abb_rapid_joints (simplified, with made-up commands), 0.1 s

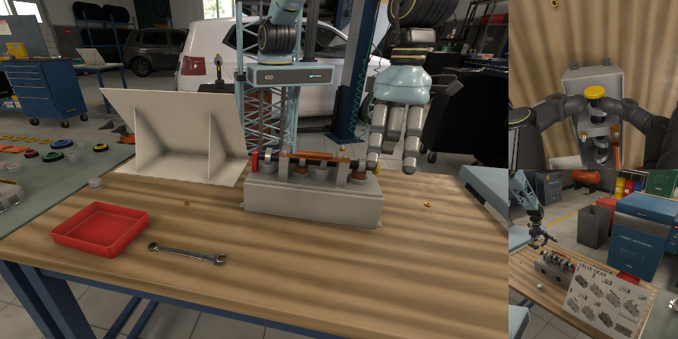R joints -9 40 -3 96 1 41 39, 771 70 174, 5 -2 -100, 84 -54 5, 17, tips 0 -21 158, 30 123 159, 0 19 160, -30 121 160. Torso joints 579. Base. Camera 1221 -312 394, -87 16 -47, 18 98 0
MoveAbsJ [-8.6,39.9,-3.2,96.5,0.6,41.2,38.6], v10, fine, tool0;
g_MoveTo 16.9;
Set_thumb [0.0,-21.3,157.6];
Set_index [30.3,123.0,158.6];
Set_middle [0.0,18.9,159.7];
Set_ring [-30.3,121.3,160.1];
Set_torso [578.6];
Set_base [0.0,0.0,0.0];

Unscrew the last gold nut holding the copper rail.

MoveAbsJ [-6.6,38.7,-6.4,96.0,4.2,44.6,45.4], v400, fine, tool0;
g_MoveTo 17.0;
Set_thumb [0.0,-20.6,157.7];
Set_index [30.3,125.4,156.1];
Set_middle [0.0,18.7,159.6];
Set_ring [-30.3,125.7,156.1];
Set_base [0.2,0.0,0.0];
